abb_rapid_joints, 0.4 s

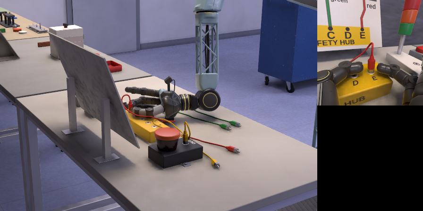R joints -13 90 15 84 11 -85 74, 876 274 57, 100 5 -5, 5 -100 0, 29, tips 0 -27 157, 30 120 161, 0 25 160, -30 107 171. Torso joints 714. Camera 1033 1957 647, -14 -94 -33, -99 15 0
MoveAbsJ [-13.2,90.4,15.3,84.4,10.7,-85.0,74.0], vmax, fine, tool0;
g_MoveTo 28.8;
Set_thumb [0.0,-27.1,157.2];
Set_index [30.3,120.1,160.8];
Set_middle [0.0,25.0,159.9];
Set_ring [-30.3,106.5,170.6];
Set_torso [714.2];

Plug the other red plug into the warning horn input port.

MoveAbsJ [-12.9,85.3,17.9,94.2,15.0,-87.5,72.9], vmax, fine, tool0;
g_MoveTo 28.1;
Set_thumb [0.0,-27.0,157.4];
Set_index [30.3,123.7,157.9];
Set_middle [0.0,24.5,160.0];
Set_ring [-30.3,127.2,154.4];
